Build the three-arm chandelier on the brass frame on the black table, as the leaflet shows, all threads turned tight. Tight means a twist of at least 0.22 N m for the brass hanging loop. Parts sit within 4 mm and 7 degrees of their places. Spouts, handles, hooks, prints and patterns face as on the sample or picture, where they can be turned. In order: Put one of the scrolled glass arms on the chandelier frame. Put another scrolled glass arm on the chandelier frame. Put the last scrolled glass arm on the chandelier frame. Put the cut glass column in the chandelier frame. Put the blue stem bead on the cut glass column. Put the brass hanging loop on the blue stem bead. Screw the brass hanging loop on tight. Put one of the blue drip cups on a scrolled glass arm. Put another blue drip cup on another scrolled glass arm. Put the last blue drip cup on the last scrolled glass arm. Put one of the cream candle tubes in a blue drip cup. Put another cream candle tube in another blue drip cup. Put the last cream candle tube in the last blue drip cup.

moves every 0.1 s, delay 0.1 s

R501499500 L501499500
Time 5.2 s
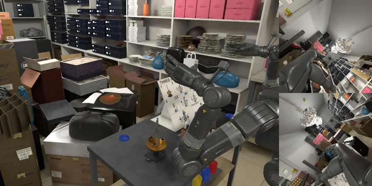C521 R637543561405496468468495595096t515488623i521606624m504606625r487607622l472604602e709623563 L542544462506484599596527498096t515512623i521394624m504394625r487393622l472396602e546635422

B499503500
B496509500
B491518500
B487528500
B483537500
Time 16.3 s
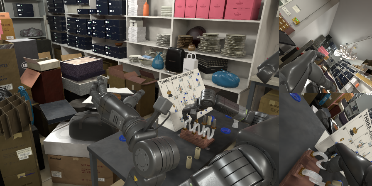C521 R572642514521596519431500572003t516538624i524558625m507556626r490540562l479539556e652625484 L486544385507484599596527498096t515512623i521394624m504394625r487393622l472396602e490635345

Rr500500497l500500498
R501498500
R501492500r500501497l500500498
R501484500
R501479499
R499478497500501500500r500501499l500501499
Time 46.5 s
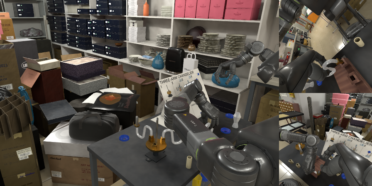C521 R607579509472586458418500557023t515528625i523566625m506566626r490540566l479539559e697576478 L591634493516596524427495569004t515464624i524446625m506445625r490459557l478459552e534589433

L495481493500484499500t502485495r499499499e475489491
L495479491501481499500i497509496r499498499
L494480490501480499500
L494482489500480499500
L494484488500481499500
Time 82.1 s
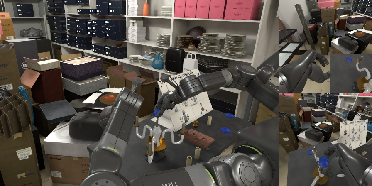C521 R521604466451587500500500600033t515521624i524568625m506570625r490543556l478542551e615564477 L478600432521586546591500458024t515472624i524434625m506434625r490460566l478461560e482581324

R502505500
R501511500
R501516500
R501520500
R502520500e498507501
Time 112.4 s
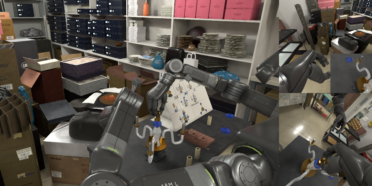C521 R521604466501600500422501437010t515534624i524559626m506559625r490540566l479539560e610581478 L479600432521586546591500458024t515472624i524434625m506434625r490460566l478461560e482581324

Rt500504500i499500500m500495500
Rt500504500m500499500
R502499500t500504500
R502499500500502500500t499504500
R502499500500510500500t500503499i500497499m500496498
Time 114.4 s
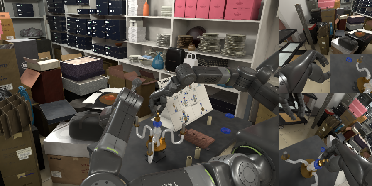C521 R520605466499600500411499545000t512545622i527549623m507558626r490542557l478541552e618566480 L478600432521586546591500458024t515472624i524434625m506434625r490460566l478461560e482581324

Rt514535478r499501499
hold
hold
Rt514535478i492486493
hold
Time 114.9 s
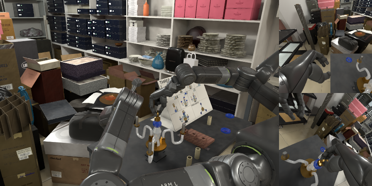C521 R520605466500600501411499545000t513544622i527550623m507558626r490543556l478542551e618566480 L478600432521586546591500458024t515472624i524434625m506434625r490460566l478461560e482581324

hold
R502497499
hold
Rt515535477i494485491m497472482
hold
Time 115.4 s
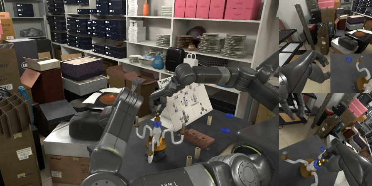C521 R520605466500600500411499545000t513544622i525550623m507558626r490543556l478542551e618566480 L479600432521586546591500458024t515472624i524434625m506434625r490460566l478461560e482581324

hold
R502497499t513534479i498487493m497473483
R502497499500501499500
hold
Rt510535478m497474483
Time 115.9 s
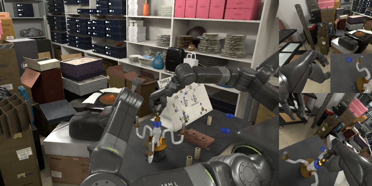C521 R520604466500600500411499545000t511544622i518549622m507558626r490543556l478542551e618566480 L478600432521586546591500458024t515472624i524434625m506434625r490460566l478461560e482581324

Rt510535478
hold
Rm497474484
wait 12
R502497501500512499500
R502497501500524499500
R503497501500530499500
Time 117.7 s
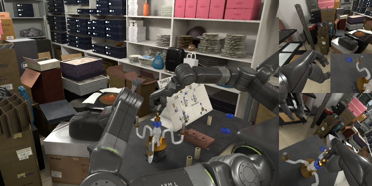C521 R520605466500600500416500554000t509545622i518549622m507558626r490543556l478542551e616564478 L479600432521586546591500458024t515472624i524434625m506434625r490460566l478461560e482581324

R503497501500530499500
R503497501500531499500e480487481
R504497501500529499500t515534479m496471482
R504497501500519499500
R504497501500509498500
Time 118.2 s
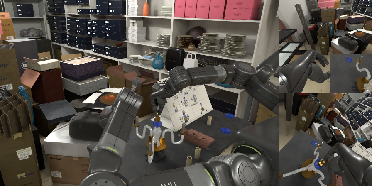C521 R520605466499600501451499587000t506546621i518546621m509560627r490543556l478542551e608560471 L478600432521586546591500458024t515472624i524434625m506434625r490460566l478461560e482581324

hold
hold
Rt517534479m496470481
hold
hold
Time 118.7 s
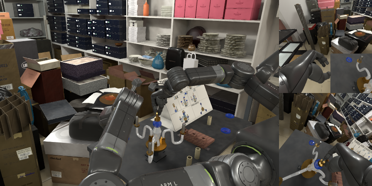C521 R520605466499600501454499589000t507546621i518546621m508560626r490543556l478542551e608560470 L478600432521586546591500458024t515472624i524434625m506434625r490460566l478461560e482581324

hold
Rt518534479
hold
hold
hold
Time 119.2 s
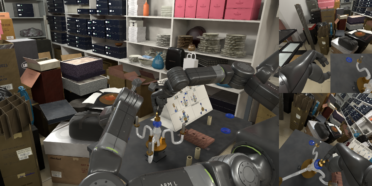C521 R520605466499600501454499589000t507545621i518546621m508560626r490543556l478542551e608560470 L478600432521586546591500458024t515472624i524434625m506434625r490460566l478461560e482581324

hold
hold
Rt519534478m497469480
hold
hold
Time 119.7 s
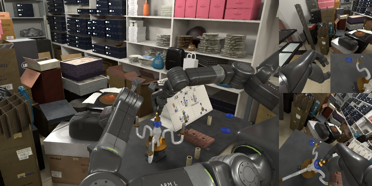C521 R520605466499600501454499589000t508545621i518546621m507560626r490543556l478542551e608560470 L478600432521586546591500458024t515472624i524434625m506434625r490460566l478461560e482581324

hold
hold
hold
hold
R504497500499499499500t518533480m497472483
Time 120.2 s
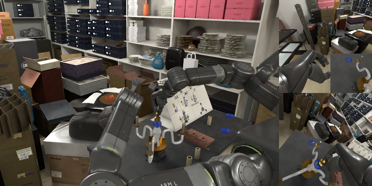C521 R520605466499600501454499589000t508545621i518546621m507560626r490543556l478542551e608560470 L478600432521586546591500458024t515472624i524434625m506434625r490460566l478461560e482581324

R504497500499490499500t510517493i501496498m498485493
R503497500499480498500t500499500i500499500m500499500
R503497500499475498500i500501500m500501500
R503498500499475499500t500499500m500502500e513506511
R503498500500483500500t500499500i499501500m500503500
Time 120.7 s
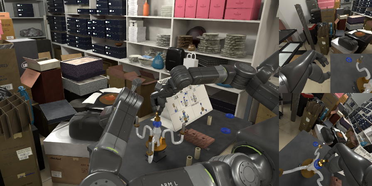C521 R520604466500600500431500572000t507542622i518548622m507561627r490543556l478542551e614562476 L479600432521586546591500458024t515472624i524434625m506434625r490460566l478461560e482581324

Rt501496500i499503500m500503500r500500501l500500501
Rt504487501i500515502m500507499r500500503l501498503
Rt505483502i503523503m499510499r500499503l501497504
Rt505486502i506522503m499507499r500498507l500499504
Rt503492501i504511501l500500502
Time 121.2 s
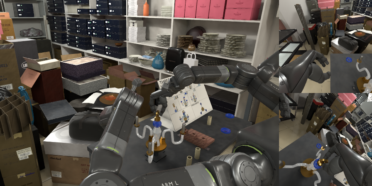C521 R521604466500600500424500565026t512528624i519567624m507571626r490542559l478540554e615562476 L479600432521586546591500458024t515472624i524434625m506434625r490460566l478461560e482581324

Ri503501501r500500504l500500502
Rt501498500r500500502
Rt501499500i501498500r500500502l501500502
hold
Rl500500502
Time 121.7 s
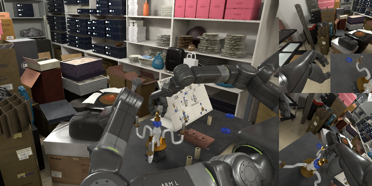C521 R520604466500600500424500565034t515523624i523571625m506572625r490540566l478540559e615562476 L479600432521586546591500458024t515472624i524434625m506434625r490460566l478461560e482581324

Rl500500501
hold
Rl501499501
R502496499t500495500i501505500m500504500
R502491499
R502484500
R501480500i500501500
R501482500
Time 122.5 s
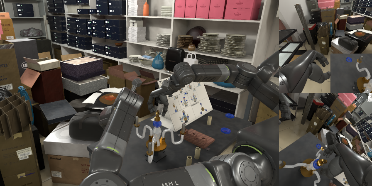C521 R521599466500600500424500565043t515518624i524576625m506575625r490540566l479539560e615560475 L479600432521586546591500458024t515472624i524434625m506434625r490460566l478461560e482581324

hold
hold
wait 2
R502498499
hold
hold
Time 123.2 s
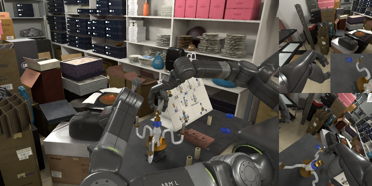C521 R521597466500600500424500565043t515518624i524576625m506575625r490540566l479539560e615559475 L479600432521586546591500458024t515472624i524434625m506434625r490460566l478461560e482581324

R501499500
R506500502500502500500t500494500i500506500m500506500
R516501506499506500500t500489500i500511500m500512500
R528504512498511501500t500487500i500513500m500513500
R538508517498516503500e530499514
R545513521498518503500
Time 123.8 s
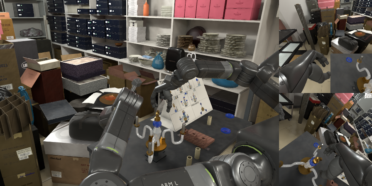C521 R528598470499600499432500573066t515506624i524588625m506588625r490540566l479539560e623560479 L478600432521586546591500458024t515472624i524434625m506434625r490460566l478461560e482581324

R547515522498519503500
R547516522498519502500
R548518521498519502500
R548518521499519503500e538508510
R548518521499519503500e539507508
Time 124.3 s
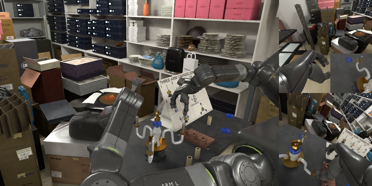C521 R552607481492600497461500592071t515504624i524590625m506590625r490540566l479539560e643564487 L479600432521586546591500458024t515472624i524434625m506434625r490460566l478461560e482581324

R548517521499519503500e538508505
R549518521499520503500e538511504
R548519522500520503500e536512502
R548518521500519503500
R548518521500518503500
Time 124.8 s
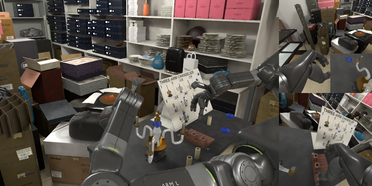C521 R576617493485599500496500600071t515504624i524590625m506590625r490540566l479539560e664570489 L479600432521586546591500458024t515472624i524434625m506434625r490460566l478461560e482581324

R548518521500519503500
R548518521500519503500e537514494
R548518521501519503500e536511491
R547518520501519503500
R547519520502520503500
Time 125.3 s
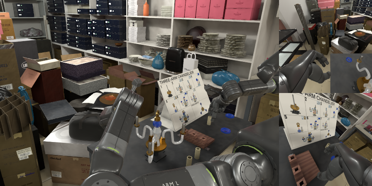C521 R603628506479598507533500594071t515504624i524590625m506590625r490540566l479539560e684577485 L479600432521586546591500458024t515472624i524434625m506434625r490460566l478461560e482580323

R547522520502519503500
R546521521502519503500
R542521519502519502500
R538522516502518502500
R530520512502514502500
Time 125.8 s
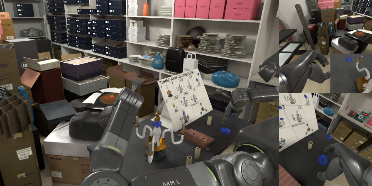C521 R624639516479596517561500579071t515504624i524590625m506590625r490540566l479539560e698585479 L479600432521586546591500458024t515472624i524434625m506434625r490460566l478461560e482580324

R521517509501510501500e507504496
R511510505501506501500
R504504502
R501499500500501500500
hold
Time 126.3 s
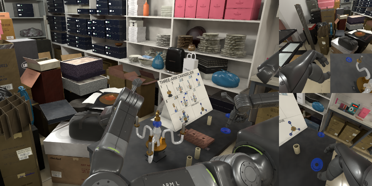C521 R632645520479595521571500571071t515504624i524590625m506590625r490540566l479539560e700587478 L479600432521586546591500458024t515472624i524434625m506434625r490460566l478461560e482581324

hold
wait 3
R500499500
R499499500
hold
hold
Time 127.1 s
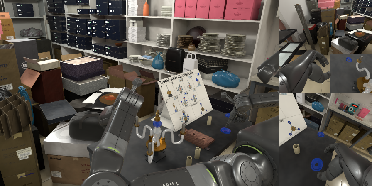C521 R632645520479596521571500571071t515504624i524590625m506590625r490540566l479539560e700587478 L479600432521586546591500458024t515472624i524434625m506434625r490460566l478461560e482581324

hold
R499506501
R497514503501500500500
R496520504
R495521505
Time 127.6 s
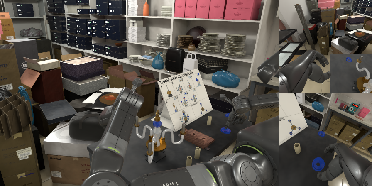C521 R630650521479596521571499571071t515504624i524590625m506590625r490540566l479539560e698589479 L479600432521586546591500458024t515472624i524434625m506434625r490460566l478461560e482581324

R496518504
R497514503t500504500i500496500m500497500
R499511502t500506500i500494500m500495500
R499507501t500506500i500494500m500495500
R499503501t500505500i500494500m500495500
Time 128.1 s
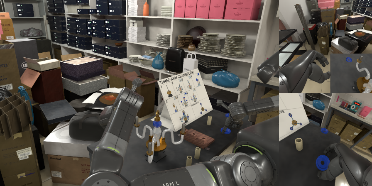C521 R629658522479596521571499570061t515509624i524584625m506585625r490540566l479539560e695591481 L479600432521586546591500458024t515472624i524434625m506434625r490460566l478461560e482581324

R500501500t500505500i500495500m500495500
Rt500504500i500495500m500495500
Rt500504500i500495500m500495500
R500499500t500499500i500499500m500495500
Rt501500500m500499500
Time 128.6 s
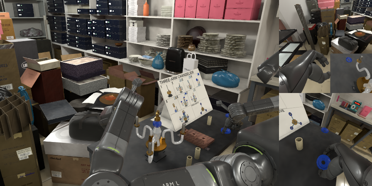C521 R629658523479595521571499570052t515512624i524579625m506579626r490540566l479539560e695592481 L479600432521586546591500458024t515472624i524434625m506434625r490460566l478461560e482581324

Rt501505500i499498500m500499500l500500499
Rt501511499i499496500m500498499r500500497l500500498
Rt500513499i499494500m500496499l501500497
Rm500495499r500500497
Rt500512499i500493499m500493499r500500497l501501497
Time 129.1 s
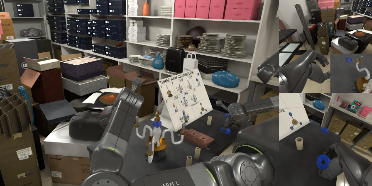C521 R628658523479595521571499570050t515514624i523578626m506579625r490540563l479539557e695592481 L479600432521586546591500458024t515472624i524434625m506434625r490460566l478461560e482581324

hold
Rr500500497l500500498
Rr500501497l500500498
R500498499
R497490497r500501497l500501498
R492481494500499501500e498491501
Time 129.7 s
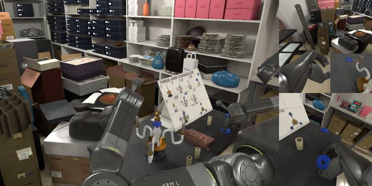C521 R628658522480596521571500570049t515514624i524578625m506578625r490541559l479540553e694591481 L479600432521586546591500458024t515472624i524434625m506434625r490460566l478461560e482581324

R480475487500496500500e489488506
R469473479500494500500r500501499l500501499e480489510
R461472474500493500500e474490513
R459471474500492500500e470488513
R459472473500491500500e467487512
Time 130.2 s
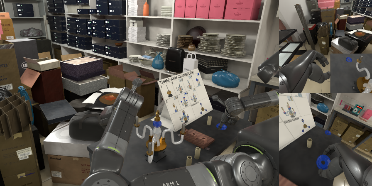C521 R614645513477595520564500577049t515514624i524578625m506578625r490542557l478541551e684585486 L479600432521586546591500458024t515472624i524434625m506434625r490460566l478461560e482581324

R459472473500490500500e465485510
R460472473500490500500
R459473473499491500500
R459472474499491501500
R459472474500491501500e461475501
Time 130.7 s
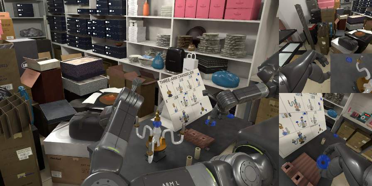C521 R592631499475596515551500586049t515514624i524578625m506578625r490542556l478541551e664578490 L479600432521586546591500458024t515472624i524434625m506434625r490460566l478461560e482581324

R460473474500491500500e460469497
R460472473500490500500e459466492
R459473472500490501500e461466488
R460475473500491501500e462474488
R460480474500492500500e462486490
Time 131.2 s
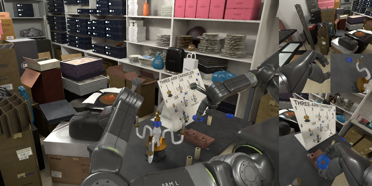C521 R570617485472595511535500594049t515514624i524578625m506578625r490542556l478541551e643562486 L479600432521586546591500458024t515472624i524434625m506434625r490460566l478461560e482581324

R463487476500492500500e464492490
R473498482e472496492
R484503489500497501500e482500495
R494504494
R499502498
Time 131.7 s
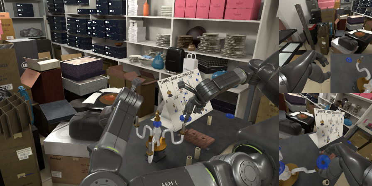C521 R554614475471595508526500597049t515514624i524578625m506578625r490542556l478541551e631560483 L479600432521586546591500458024t515472624i524434625m506434625r490460566l478461560e482581324

hold
hold
hold
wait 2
R503498500
hold
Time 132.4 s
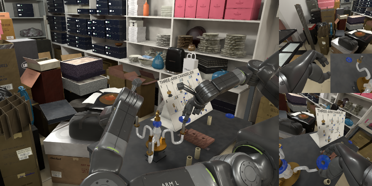C521 R554614475471595508526500597049t515514624i524578625m506578625r490542556l478541551e631560483 L479600432521586546591500458024t515472624i524434625m506434625r490460566l478461560e482581324

hold
hold
R501500499499500501500
R500501499
R501503499
R501504499
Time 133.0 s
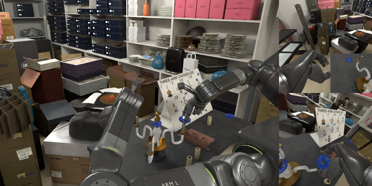C521 R554615474470595507526501597049t515514624i524578625m506578625r490542556l478541551e631561483 L479600432521586546591500458024t515472624i524434625m506434625r490460566l478461560e482581324

R501505499
R501506500
R501511500
R501517499
R501521499
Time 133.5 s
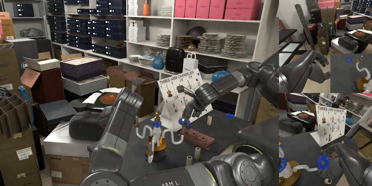C521 R554620474470595507526501597049t515514624i524578625m506578625r490542556l478541551e630564484 L479600432521586546591500458024t515472624i524434625m506434625r490460566l478461560e482581324

R501521499
R501516499
R501511499
R500505500
hold
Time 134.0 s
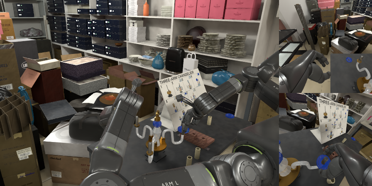C521 R554629474470595507526501597049t515514624i524578625m506578625r490542556l478541551e628569485 L479600432521586546591500458024t515472624i524434625m506434625r490460566l478461560e482581324

hold
hold
R501499499t501506500i500497500m500497500
R501500499t500501500i500499500m500499500
Rt500499500i500501500m500501500
Rt500499500i500502500m500502500
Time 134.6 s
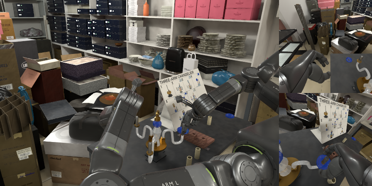C521 R553629474470595507526501597053t515512625i524580625m506580626r490542556l478541551e628569485 L479600432521586546591500458024t515472624i524434625m506434625r490460566l478461560e482581324

Rt500498500i500502500m500502500
Rt500497500i500503500m500503500
Rt500494500i500507500m500507500r500498502l500499501
Rt500496500r500498506l501498505
Rr500499506
R502497500r500500504l500499503
R504489499i499500500r500500502l500500502e502491498
